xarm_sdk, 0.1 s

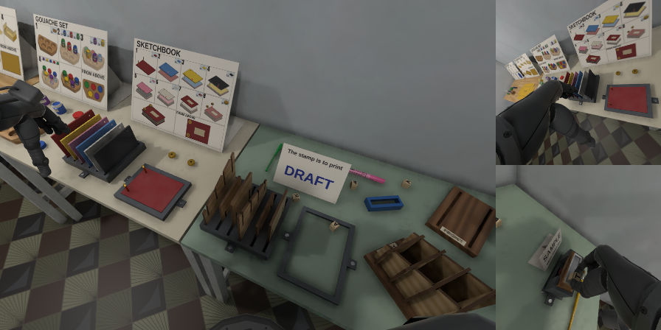R 27 -653 118, 0 1 -100, -64 -77 0, 4, tips 15 33 124, 16 59 125, 7 45 62, -10 42 56, -22 42 51. L 485 291 283, 0 0 -100, -100 0 0, 96, tips 15 12 123, 21 -106 124, 4 -106 125, -13 -107 122, -28 -104 102. Base. Camera 71 -17 632, 63 -13 -76, -21 -98 0
right.set_servo_cartesian([26.8, -652.6, 118.3, -179.8, 0.2, -39.7])
right.set_gripper_position(36)
right.move_thumb(15.3, 32.6, 124.1)
right.move_index(15.7, 58.5, 125.4)
right.move_middle(6.5, 44.9, 62.5)
right.move_ring(-10.5, 42.3, 55.9)
right.move_little(-22.0, 41.6, 51.1)
left.set_servo_cartesian([484.5, 291.2, 283.2, 180.0, 0.0, -90.0])
left.set_gripper_position(850)
left.move_thumb(15.0, 12.0, 123.1)
left.move_index(21.1, -105.7, 124.2)
left.move_middle(4.0, -106.2, 125.3)
left.move_ring(-12.5, -106.9, 121.5)
left.move_little(-28.1, -104.4, 102.2)
base.move(0.0, 0.0, 0.0)

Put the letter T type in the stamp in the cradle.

right.set_servo_cartesian([26.8, -653.7, 108.1, -179.8, 0.1, -39.7])
right.set_gripper_position(0)
right.move_thumb(16.2, 43.8, 121.1)
right.move_index(17.5, 47.4, 121.7)
right.move_middle(6.5, 44.9, 62.3)
right.move_ring(-10.7, 42.5, 55.6)
right.move_little(-21.4, 41.0, 51.2)
left.set_servo_cartesian([484.2, 291.4, 283.3, 180.0, 0.0, -90.0])
base.move(0.0, -0.2, 0.0)
